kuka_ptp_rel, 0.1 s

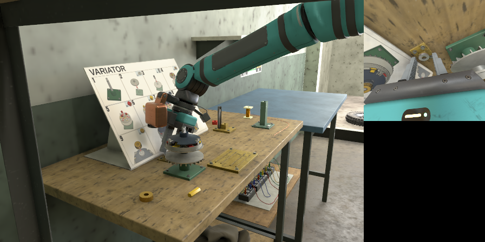R joints 33 4 110 28 63 -91, 638 -262 25, 30 30 -90, -71 70 0, 40. Camera 455 563 344, 16 -95 -26, -99 -16 -2

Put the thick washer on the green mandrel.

PTP_REL {A1 0.01, A2 0.05, A3 0.00, A4 0.01, A5 0.02, A6 -0.01}
GRIP(22.1)
